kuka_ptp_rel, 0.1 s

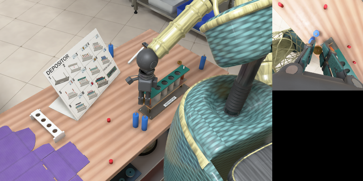R joints 121 22 63 133 -77 -61 -134, 461 41 190, 0 1 -100, 82 -57 0, 25. Torso joints 660. Base. Camera -257 457 1106, 62 -32 -72, -45 -90 2

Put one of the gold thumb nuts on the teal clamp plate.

PTP_REL {A1 -0.60, A2 2.58, A3 0.25, A4 -0.51, A5 0.30, A6 -1.74, A7 -6.65}
GRIP(0.2)
SET_torso({t1 1.4})
